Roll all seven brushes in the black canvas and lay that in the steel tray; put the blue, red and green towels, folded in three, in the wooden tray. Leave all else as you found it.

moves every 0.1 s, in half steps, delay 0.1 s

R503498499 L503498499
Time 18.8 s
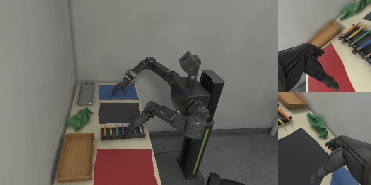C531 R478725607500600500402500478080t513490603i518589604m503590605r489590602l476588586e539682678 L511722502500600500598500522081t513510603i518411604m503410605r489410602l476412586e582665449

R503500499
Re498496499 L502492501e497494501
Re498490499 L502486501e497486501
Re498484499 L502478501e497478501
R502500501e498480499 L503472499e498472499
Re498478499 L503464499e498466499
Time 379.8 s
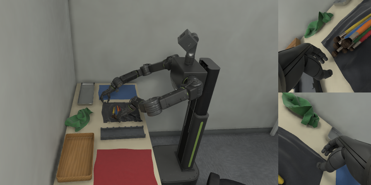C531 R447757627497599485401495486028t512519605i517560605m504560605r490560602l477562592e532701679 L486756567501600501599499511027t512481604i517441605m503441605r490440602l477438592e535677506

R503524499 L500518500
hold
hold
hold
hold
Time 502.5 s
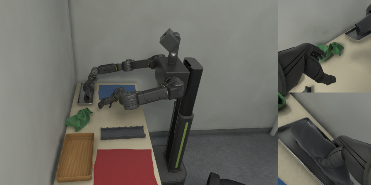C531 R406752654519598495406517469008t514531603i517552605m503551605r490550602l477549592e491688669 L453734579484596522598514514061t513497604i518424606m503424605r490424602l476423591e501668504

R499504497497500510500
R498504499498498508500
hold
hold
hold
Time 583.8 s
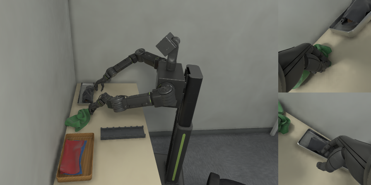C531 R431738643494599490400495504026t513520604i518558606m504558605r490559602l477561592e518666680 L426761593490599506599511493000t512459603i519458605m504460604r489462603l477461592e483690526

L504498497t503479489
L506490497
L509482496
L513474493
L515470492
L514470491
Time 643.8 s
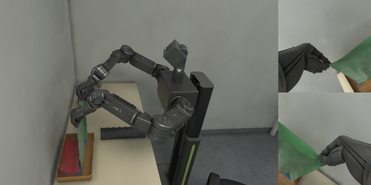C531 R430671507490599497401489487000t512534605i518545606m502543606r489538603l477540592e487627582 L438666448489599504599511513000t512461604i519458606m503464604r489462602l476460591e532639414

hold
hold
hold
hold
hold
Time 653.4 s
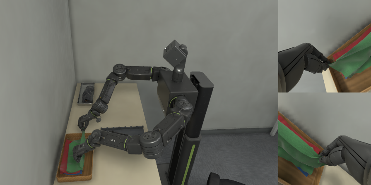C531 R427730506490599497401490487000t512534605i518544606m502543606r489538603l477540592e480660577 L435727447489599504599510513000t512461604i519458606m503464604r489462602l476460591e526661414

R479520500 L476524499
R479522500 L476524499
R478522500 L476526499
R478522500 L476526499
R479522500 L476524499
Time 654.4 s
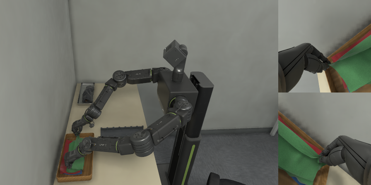C531 R417741505490599497401490487000t512534605i518545606m502543606r489538603l477540592e481668570 L423739446489599504599510513000t512461604i519458606m503464604r489462602l476460591e517668422

R487516502 L484520501
R488516501 L484518501
R490516502 L486518502
R489516503 L486518502
R487514502 L486518502
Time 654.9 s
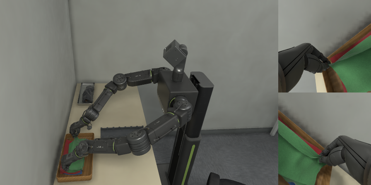C531 R414745505490599497401490487000t512534605i518545606m502543606r489538603l477540592e482673566 L419743445489599504599510513000t512461604i519458606m503464604r489462602l476460591e513672427

R488516501 L486516502
R490514502 L488516501
R495508502 L493512501
hold
hold
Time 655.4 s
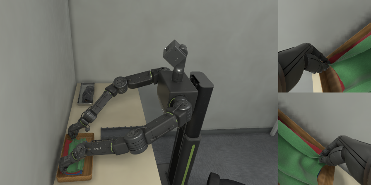C531 R411748505490599497401490487000t512534605i518544606m502543606r489538603l477540592e483676563 L415748445489599504599510513000t512461604i519458606m503464604r489462602l476460591e510675431

hold
R501502503 L501502503
R496506503499500497500 L497506501
R495508502 L495510502499500497500
R496508503e508524484 L496512503
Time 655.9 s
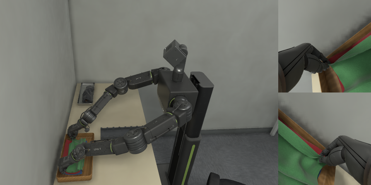C531 R410749504491600497401490487000t512534605i518545606m502543606r489538603l477540592e484677562 L415749445489599504599510513000t512461604i519458606m503464604r489462602l476460591e510676432

R501506503501500498500e508520489 L499508502
hold
L504498502500498500500
hold
hold
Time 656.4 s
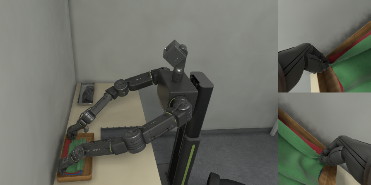C531 R409750504492600497401492487000t512534605i518545606m502543606r489538603l477540592e485680560 L414751445490599504599509514000t512461604i519458606m503464604r489462602l476460591e509677434

hold
R503496504i498481491 L503496504i497517492
Rt503522490i499488495m502497497r499505500l499505501 L503494504t502487493i498510495m501498499r500495501l499496501
R501492503t501502497i500505500m501507499r499512501l498512501e504510497 L502492501t501505499i500494500m500487501r500488501l499488501
R501492503t500488500i499511499m501513500r500518500l500519500e504512497 L502490501t500518501i500486500m499482502r499482500l500483501
R501490503t500484500i499514499m501513500r500512500l500516500e504510500 L502488501t500521502i498484499m500484502r500487500l501487500
R501486503t500485501i499511499r501508499l501508499e502504501 L503486504t500517501i498488499m501488501r501492499l501493499
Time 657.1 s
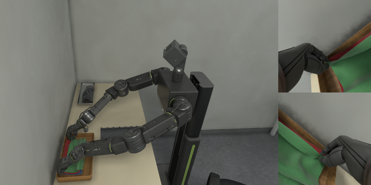C531 R409750504492600497401492487004t513533604i518549606m503550605r489549603l475551593e485681561 L414750445490599504599509514001t513466603i519452606m503453604r489451603l475449592e509677434

R504482502t500493500i500505500r501505500l501503499e500502504 L503484504t500507500i499495500m501494500r501495500l501495499e495488504
R504480502t500499500m500501500 L503480504t500501500
R504474502r500502500 L503472504i500501500r500498500
R504468505i500499500l500501500 L505466503i500501500
R509460505 L510462503
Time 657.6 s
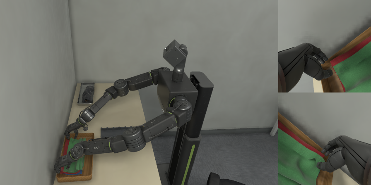C531 R409746504492600497401492487027t512520605i518559605m504559605r490559603l477560592e484680562 L413746445490599504599509514027t513481604i518441605m504441605r490441602l477440592e508674433

R513458505 L514458503
R518458505 L522458505
R525458504499500502500 L529458506
R530460507 L537460508
R535460507 L539458507
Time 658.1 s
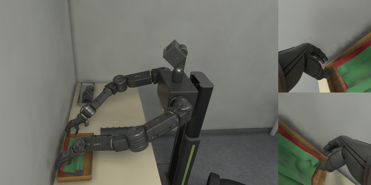C531 R411738505491600497401491487026t512520605i517558605m504559605r489559602l477561592e482675569 L416738445490599504599509514026t513480604i517441605m504441605r490441602l477439592e512668428

R535460507 L542460506499502502500
R535460507 L542460506
R533464506500500500500 L539464507e522474475
R529468506499500502500 L532468508502500501500
R518480505 L521480507
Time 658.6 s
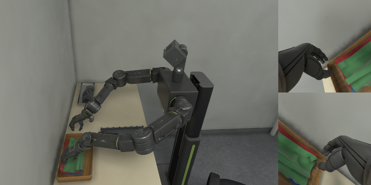C531 R418729506490599497401490487026t512520605i517558605m504559605r489559602l477561592e480670576 L425729446489599503599511513026t513480604i517441605m504441605r490441602l477439592e519663420

L512490504
hold
R501498503
hold
L501500503
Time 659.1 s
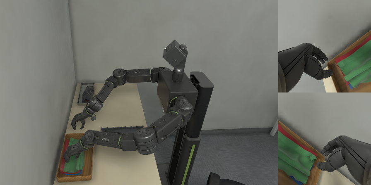C531 R420727506490599497401489487026t512520605i517558605m504559605r489559602l477561592e480669578 L427727447489599504598511514026t513480604i517441605m504441605r490441602l477439592e521661418

L495510504498500504500
L490524506499500506500
L483536507497500510500
L480544508498500512500
L478546507498500512500
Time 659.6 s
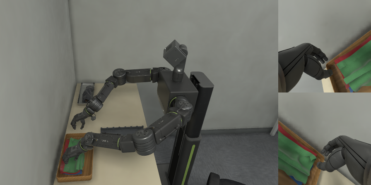C531 R420727506490599497401489487026t512520605i517558605m504559605r489559602l477561592e480668578 L424731447485599503598515513026t513480604i517441605m504441605r490441602l477439592e519663420

L480548508498500512500
L480546508498500512500
L484542505498500512500
L488538505499500511500
L494534503500500509500
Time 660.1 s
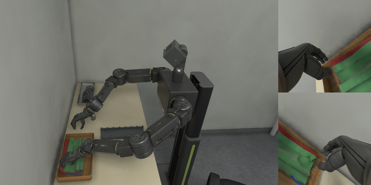C531 R420727506490599497401489487026t512520605i517558605m504559605r489559602l477561592e480668578 L419742448476597502596523513026t513480604i517441605m504441605r490441602l477439592e516673424

L496530503498500508500
L499528502499500506500
L498526504499500506500
L499526502499500506500
L499524502e494522515
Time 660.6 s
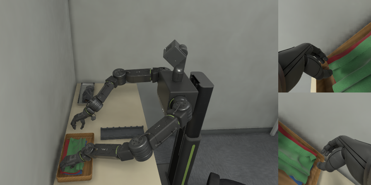C531 R420727506490599497401489487026t512520605i517558605m504559605r489559602l477561592e480668578 L418749448471596502595528513026t513480604i517441605m504441605r490441602l477439592e516680426

L500522500500498504500e495518513
L501514503
L501506503499500502500
hold
hold
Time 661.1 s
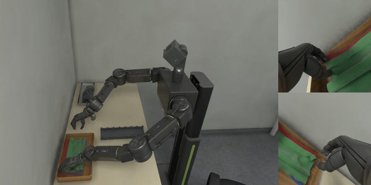C531 R420727506490599497401490487026t512520605i517558605m504559605r489559602l477561592e480669578 L417753448469595501594531513026t513480604i517441605m504441605r490441602l477439592e516684427

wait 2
L502500501
L500502500
L498502499
L498502499
L496500498
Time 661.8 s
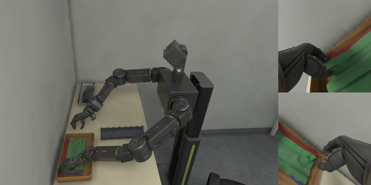C531 R420727506490599497401489487026t512520605i517558605m504559605r489559602l477561592e480669578 L417753448469595501594531513026t513480604i517441605m504441605r490441602l477439592e516684428

L494500499
L493498501
L493498501
hold
hold
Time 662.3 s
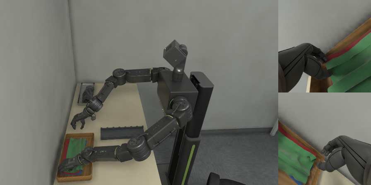C531 R420727506490599497401490487026t512520605i517558605m504559605r489559602l477561592e480669578 L415754447469595501594531513026t513480604i517441605m504441605r490441602l477439592e515684429

hold
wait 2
L504496502499500511500t500495500i500505500m500505500r500505500l500505500
L505494503497500519500
L505494503498500517500i500505500m500505500r500505500l500505500
L504494502t500496500i500505500m500505500r500505500l500505500
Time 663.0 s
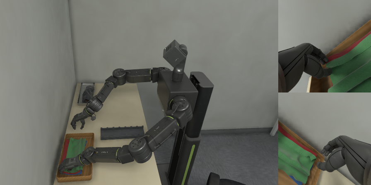C531 R420727506490599497401490487026t512520605i517558605m504559605r489559602l477561592e480669578 L415753447463593500592537513018t513476604i517446605m504446605r490445602l477444592e516687429

Li500505500m500505500r500505500l500505500
Lt500496500i500505500m500505500r500505500l500505500
Lt500496500i500506500m500505500r500506500l500505500
Lt500496500i500506500m500505500r500506500l500505500
Lt500496500i500506500m500505500r500506500l500505500
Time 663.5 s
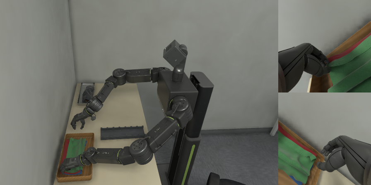C531 R420727506490599497401490487026t512520605i517558605m504559605r489559602l477561592e480669578 L415753447461592500591539513005t513471604i518453606m504453605r489453603l476451592e518689428

Lt500496500i500506499m500505500r500506500l501505500
Lt500496500i500506498m500505500r500506500l501505500
Lt500495500m500506500l500505500
Lt500494500
Lt500493499l500502500
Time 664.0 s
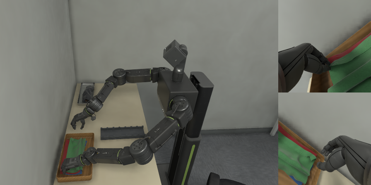C531 R420727506490599497401490487026t512520605i517558605m504559605r489559602l477561592e480669578 L415753447461592500591539513000t513468605i518458605m503461606r489462603l476459592e518689428

Lt500492499i500502499
Lt501487495i499505498m500504497
Lt502478490i498511496m501506496
Lt503469485i498517493m501508495
Lt504471486
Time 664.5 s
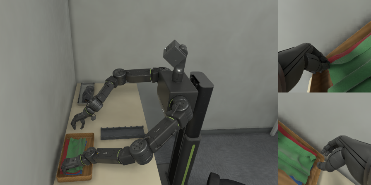C531 R420727506490599497401490487026t512520605i517558605m504559605r489559602l477561592e480669578 L415753447461592500591539513000t512462604i517456606m504462605r489462603l477460592e518689428

Li499518492
R499504502
R494514499500500504500
R488526498500500509500e501514480
R482536495499498511500
R478542495498500512500
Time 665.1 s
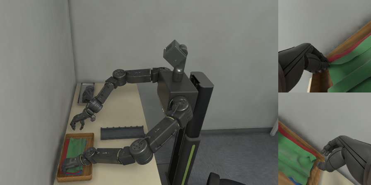C531 R419729506488599497402487487026t512520605i517558605m504559605r489559602l477561592e480670577 L415753447461592500591539512000t513461605i518456606m505462605r489462603l477460592e518689428

R478544495498500512500
R478544495498500512500
R480544496498500512500
R483542498499500511500
R489536499497500510500
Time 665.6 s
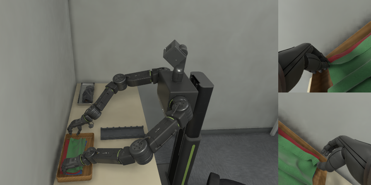C531 R413739504479598496403479487026t512520605i517558605m504559605r489559602l477561592e482677572 L415753447461592500591539512000t513461605i518456606m505462605r489462603l477460592e518689428

R493532501498500508500
R497530501498500508500
R497528501499500506500
R499526502499500506500
R499524502499500506500
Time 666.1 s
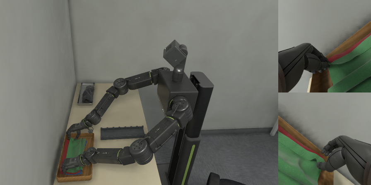C531 R410747503473596495405473487026t512520605i517558605m504559605r489559602l477561592e484683569 L415753447461592500591539513000t513461605i518456606m505462605r489462603l477460592e518689428

R500522500499500506500
R499520502
hold
hold
hold
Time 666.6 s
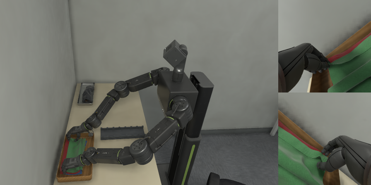C531 R410752503470595494406470487026t512520605i517558605m504559605r489559602l477561592e485687566 L415753447461592500591539513000t513461605i518456606m505462605r489462603l477460592e518689428

R504498502
hold
R502498501499500502500
R500498500
R498498499500500504500
R496498498500500504500
R496498500500500504500
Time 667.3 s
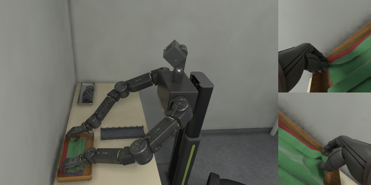C531 R409752503469595494406468487026t512520605i517558605m504559605r489559602l477561592e486687566 L415753447461592500591539512000t513461605i518456606m505462605r489462603l477460592e518689428

R496496500498500504500
R496496500498500504500
R496496500500500504500
R498498499500500504500
R500498500
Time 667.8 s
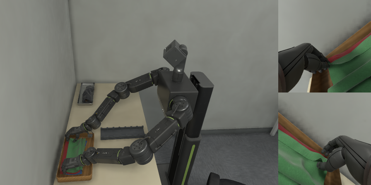C531 R408752502466594494407466487026t512520605i517558605m504559605r489559602l477561592e486688564 L415753447461592500591539512000t513461605i518456606m505462605r489462603l477460592e518689428

hold
hold
hold
R504496502499500502500t500505500i500495500m500495500r500495500l500495500
R504496502498500504500e500496496
Rt500505500i500494500m500495500r500494500l500495500
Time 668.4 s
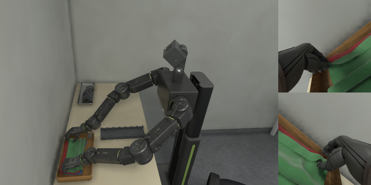C531 R407752502465593493408464487021t513522605i517556606m504557605r489556602l477558592e486688564 L415753447461592500591539512000t513461605i518456606m505462605r489462603l477460592e518689428

Rt500504500i500494500m500495500r500494500l500495500
Rt500504500i500494500m500495500r500494500l500495500
Rt500505500i500494500m500495500r500494500l500495500
Rt500505500i500494500m500495500r500494500l500495500
Rt500505500i500494500m500495500r500494500l500495500
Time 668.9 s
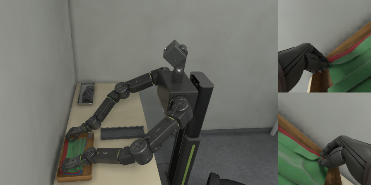C531 R407751502464593493408463487006t513529605i517547606m504549605r489547603l477551592e486687564 L415753447461592500591539513000t513461605i518456606m505462605r489462603l477460592e518689428

Rt500505500i500493499m500495500r500494500l500495500
Rt500505500i500493498m500495500r500494500l500495500
Rt500507500m500494500l500494500
Rt500509499m500494500l500495500
Rt501510498m500498499
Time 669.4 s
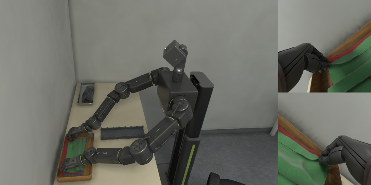C531 R407751502464593493408463487000t512533606i518540605m503542606r489539603l477542592e486687564 L415753447461592500591539512000t513461605i518456606m505462605r489462603l477460592e518689428

Rt502520493i499491496m500494497
Rt504529487i498486493m501491495
Rt505532485i497484492m501489495
Rm501489494
hold
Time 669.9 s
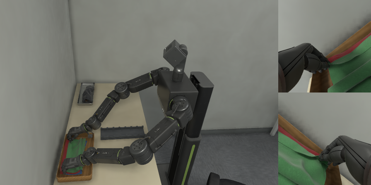C531 R407751502464593493408463487000t512539605i518540605m505543607r489539603l477540592e486687564 L415753447461592500591539513000t513461605i518456606m505462605r489462603l477460592e518689428

Rt505528486
hold
hold
R503494504 L502494501501500498500
R503488504501500498500 L502488501500500496500
R503484504500500496500 L502484501501500494500
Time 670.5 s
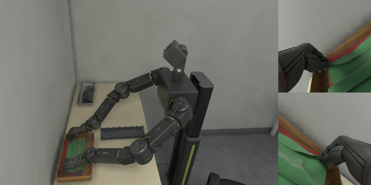C531 R407751502464593493408463487000t510540604i518539605m502542607r489539603l477540592e486687564 L415753447461592500591538513000t513461605i518456606m505462605r489462603l477460592e518688428

R503484504501500494500 L503482504501500494500
R501484503501500494500 L503482504501500494500
R501484503501500494500 L501482503501500494500
R501484503501500494500 L502482501499500493500
R503484504 L501482503499500493500
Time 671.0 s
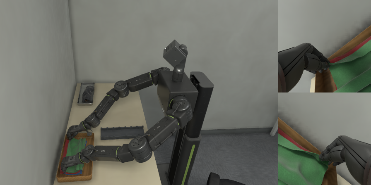C531 R407748502468594494406467487000t510540604i518539605m502542607r489539603l477540592e485685564 L415749447466594501593534513000t513461605i518456606m505462605r489462603l477460592e516684427

R503484504500500496500 L501482503499500493500
R503484504501500494500 L503482504501500494500
R501484503501500494500 L504482502501500494500
R501484503 L502484501501500494500
R503488504499500497500 L502488501
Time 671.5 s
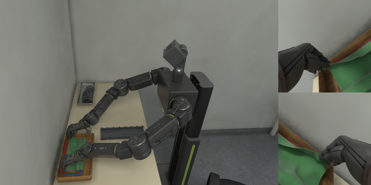C531 R407745502472596494405471487000t510540604i518539605m502542607r489539603l477540592e484682565 L415746447471596501595529513000t513461605i518456606m505462605r489462603l477460592e515679427

R503494504
hold
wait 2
R504498502
R505492503501500498500 L505492503
R509484505500500496500 L509482505500500496500
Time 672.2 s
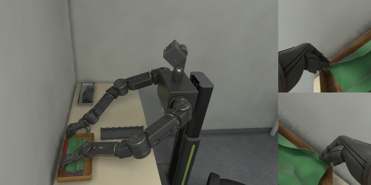C531 R407744502473596494405472487000t510540604i518539605m502542607r489539603l477540592e484682566 L415745447472596502595528513000t513461605i518456606m505462605r489462603l477460592e514677427

R512474507501500494500 L512474504501500494500
R514468507502500492500 L516468504500500491500e493464496
R516466508502500492500 L517466502500500491500
R516468508500500491500 L517464502501500489500
R519468508500500491500 L519466503501500489500
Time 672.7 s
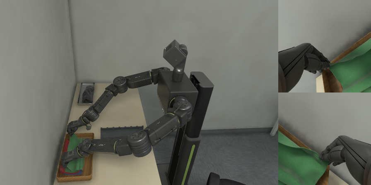C531 R409739503477597495404477487000t510540604i518539605m502542607r489539603l477540592e482678569 L417740448476597502596523513000t513461605i518456606m505462605r489462603l477460592e515672425

R519468508501500489500 L518466505501500489500
R521468507501500489500e495474513 L521468507502500492500
R523470508501500489500e495474513 L525470504502500492500
R527474509502500492500e493476512 L527472505500500491500
R528474508502500492500 L529476506501500489500
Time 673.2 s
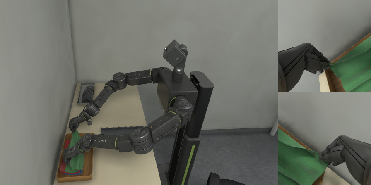C531 R413733504485599496402484487000t510540604i518539605m502542607r489539603l477540592e481673573 L421733448483599503598516514000t513461605i518456606m505462605r489462603l477460592e516665422

R529476509502500492500 L529476506501500489500
R528476508501500489500 L529476504500500491500
R529478509500500491500 L529478506502500492500
R529480509500500491500 L529480504502500492500
R528484508501500494500 L529484506502500492500
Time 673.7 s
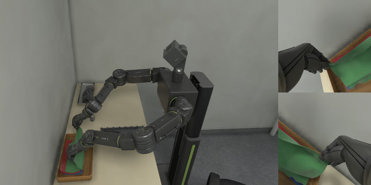C531 R420728506491600497401491487000t510540604i518539605m502542607r489539603l477540592e480668577 L427728449490599504599509514000t513461605i518456606m505462605r489462603l477460592e519661419

R528490508501500494500 L529488506e508486493
R526492507501500494500 L527492505500500496500
R526494507 L527492505500500496500
R522496505500500496500 L522496505500500496500
hold
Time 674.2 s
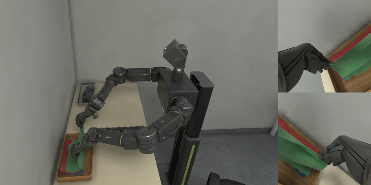C531 R425726507496600498401495487000t510540604i518539605m502542607r489539603l477540592e480666580 L433726450494600505599505514000t513461605i518456606m505462605r489462603l477460592e522658417

hold
hold
hold
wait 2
R501492503 L502492501
R498486504 L500486500
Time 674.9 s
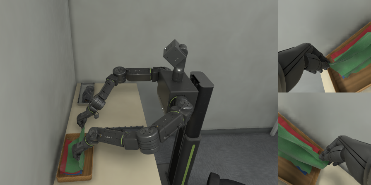C531 R427725507497600498401497487000t510540604i518539605m502542607r489539603l477540592e480666581 L435726450496600505599504514000t513461605i518456606m505462605r489462603l477460592e523658416

R498480504 L497480501
R498480504 L497478501
R498480504 L497478501
R498480504 L500480500
R498480504 L500480500
